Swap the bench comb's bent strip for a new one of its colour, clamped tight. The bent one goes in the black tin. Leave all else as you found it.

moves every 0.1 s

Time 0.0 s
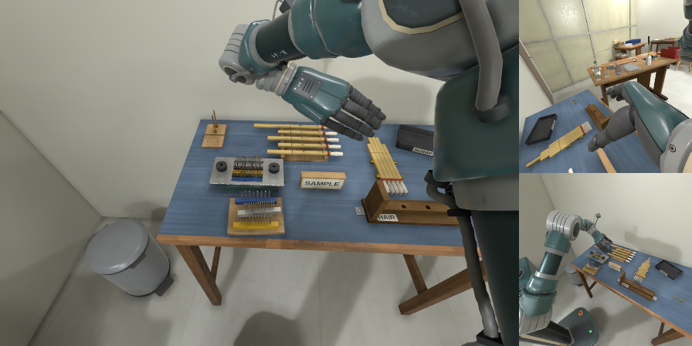C548 R546565349571564529553479418096t515488623i521606624m504606625r487607622l472604602e532509290 E518548

R500500499
Rm500498500
Ri498500500m500481499r500489501l500498501
Ri496500500m500456485r500458494l502476507
Ri495500500m502444462r502436467l506446496
Ri496500500m502457456r503447447l507438468
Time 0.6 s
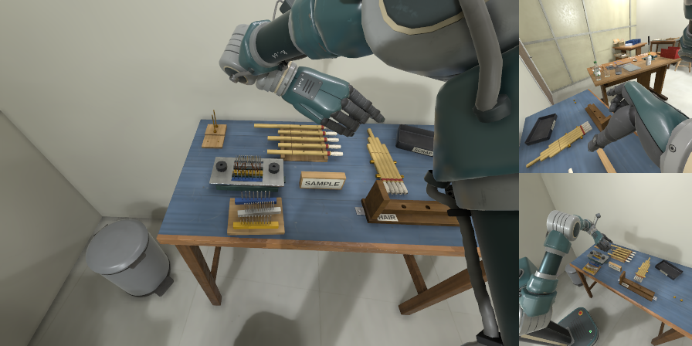C548 R546565349571564529553478418077t515488623i517605624m505554601r488552605l475565607e532509290 E518548

R499499499m502480467r502474452l504460454
Rl502486464
Rm500498493l501500485
Rm500500495r500501497l501500497
R501500499499499500500l501500498
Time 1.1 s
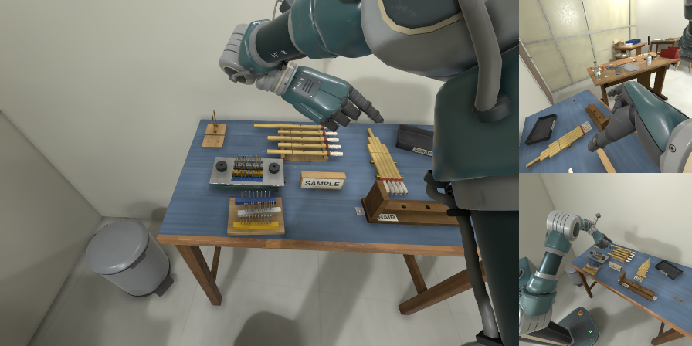C548 R546565349571564529553478418071t515488623i515605624m506543575r490540567l479539563e532509290 E518548

R504504499496496501500
R509509500491491504500l500500498e516500502
R514516501485485506500l500500498e527500502
R518522502479479508500e537501502
R518526501475472509500e544501500
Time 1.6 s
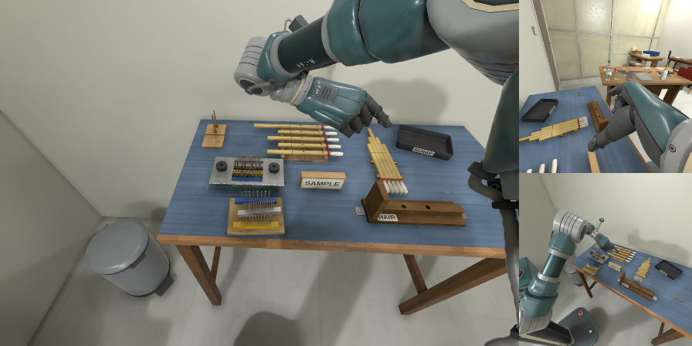C548 R552573350557577527573467441072t515488623i515605624m506544574r490540566l479539561e541508290 E518548

R515528499473466510500l500500499e551502497
R509527497473461510500e555504493
R502524495474458509500e557507491
R496520493477456507500e556510488
R492514491481456504500e552511485
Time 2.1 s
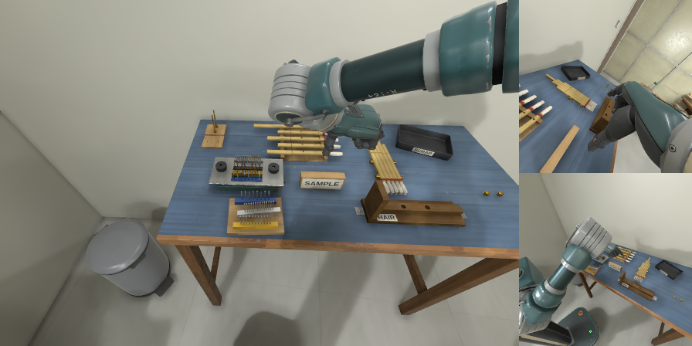C548 R553586348527594518593469519072t515488623i515605624m506544574r490540566l478539560e568510286 E518548

R489507490486459501500e546512484
R487501490491464500500e539511485
R488499491495471499500e531510487
R491498493497480499500e522508490
R495499496499489499500e512505494
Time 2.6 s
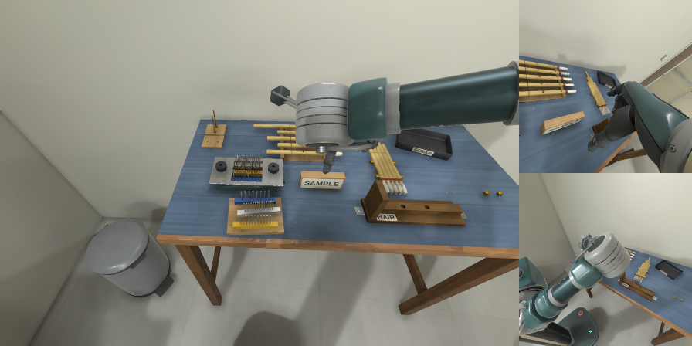C548 R548587344519597518571474566072t515488623i515605624m506544574r490540566l478539560e586515279 E518548

R497499498e505502497
R498499499500499500500
R499499499
hold
hold
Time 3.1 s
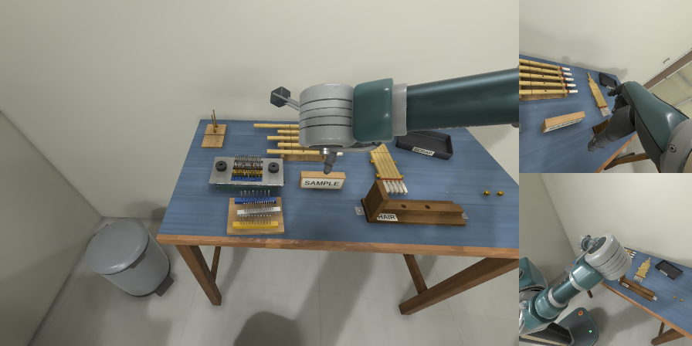C548 R548586343518597518569474567072t515488623i515605624m506544574r490540566l478539560e587515278 E518548

hold
hold
R497499499
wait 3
B500499502
B500495510
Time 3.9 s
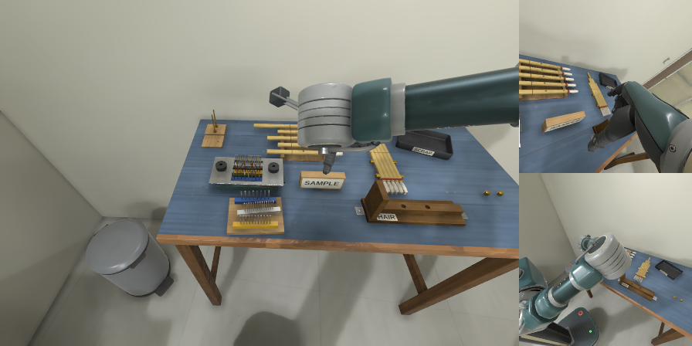C548 R547586343518597518569474567072t515488623i515605624m506544574r490540566l478539560e587515279 E518548

B501489523
B503482539
B504475553
B505469565
B505466573
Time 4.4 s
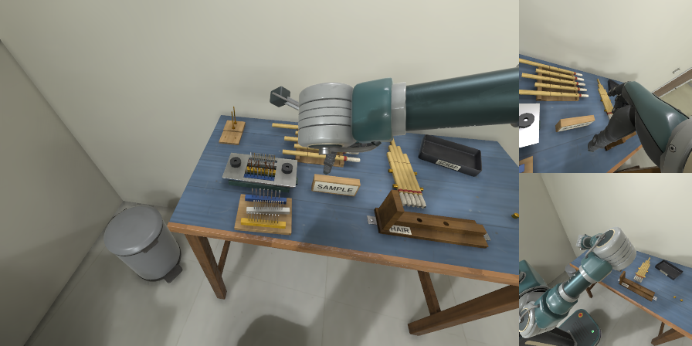C548 R548586343518597518569474567072t515488623i515605624m506544574r490540566l478539560e588515278 E518548

B506464577
B506464578
B506464576
B505467572
B505471563
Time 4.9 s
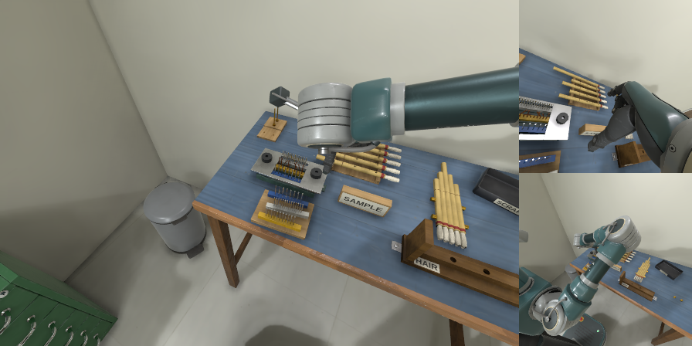C548 R547586343518597518569474567072t515488623i515605624m506544574r490540566l478539560e587515279 E518548

B504476552
B503482538
B501489524
hold
hold
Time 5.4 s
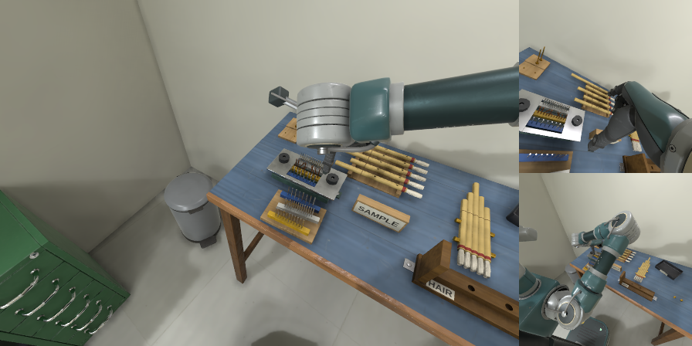C548 R547586343518597518569474567072t515488623i515605624m506544574r490540566l478539560e586515279 E518548

hold
hold
hold
E496500
E476502
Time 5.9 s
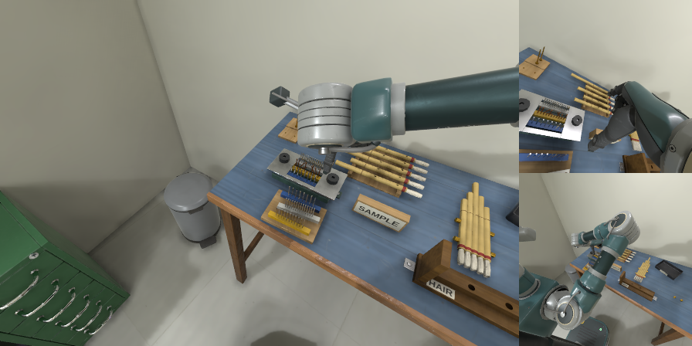C548 R547586343518597518569474567072t515488623i515605624m506544574r490540566l478539560e587515279 E518548

E446505
E418508
E406509
E418507
E446505
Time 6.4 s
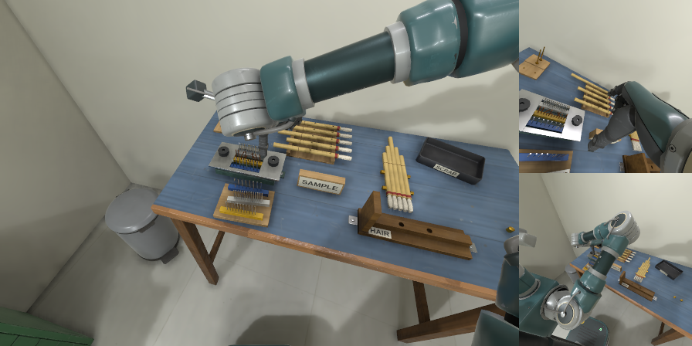C550 R506586353511597523542474587072t515488623i515605624m506544574r490540566l478539560e566514306 E497550

hold
hold
hold
hold
hold
hold
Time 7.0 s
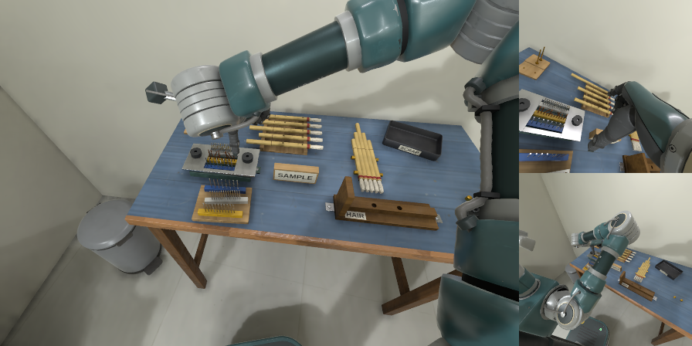C550 R494586352509597524533474591072t515488623i515605624m506544574r490540566l478539560e558514312 E492550

R488504503498506501500t500504501i500491502
R477510508496512503500t500509501i500486501
R464516514494518505500t500511501i500484501
R459519517492521506500t500513500i500488500
R456520518492524506500t500512500i500488500
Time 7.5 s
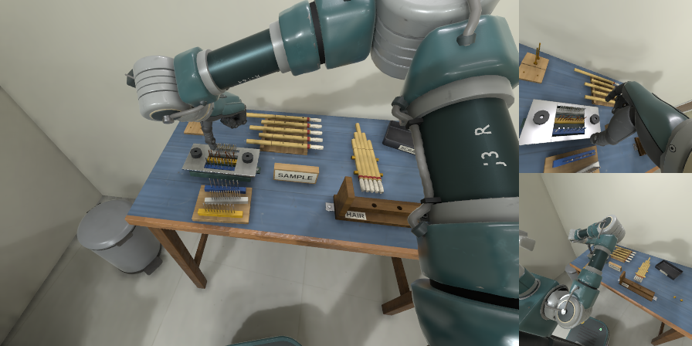C550 R480592358507599512557486581049t515501624i515587625m506544574r490540566l478539560e542521317 E492550

R457520518492524506500t500513500i500488500
R457520517493524507500t500513500i500495500e445541507
R458522517494524507500t500511500i500495500e446551504
R464529514496525504500t501511499i501488498m500500499r500500499l501501499e447559498
R472534511499523502500t500499500i500498500m501500500r500500501l501501500e450559492
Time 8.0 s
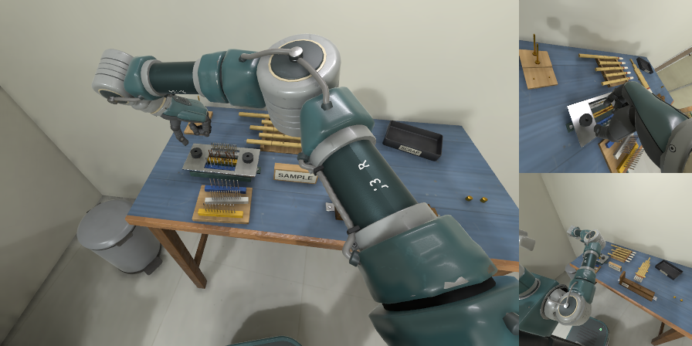C550 R460605366501600499587500550024t516519624i516572625m506544574r490540565l479539560e515542319 E492550

R485536506500515501500t500501500i500497500r500500501e469548492
R496532502t499498501i499505501m500500501r500500501e486531497
R502523500e498517500
R502514499
hold
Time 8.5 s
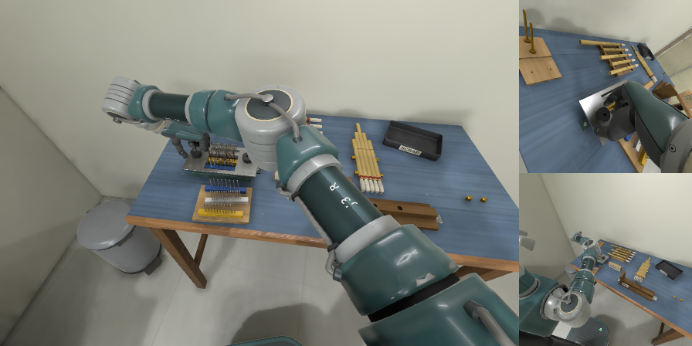C550 R457618367500600500591500542028t515517625i515576625m506544574r490540566l479539560e507557317 E492550

R500501500
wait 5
R501499499
hold
hold
hold
R501501497
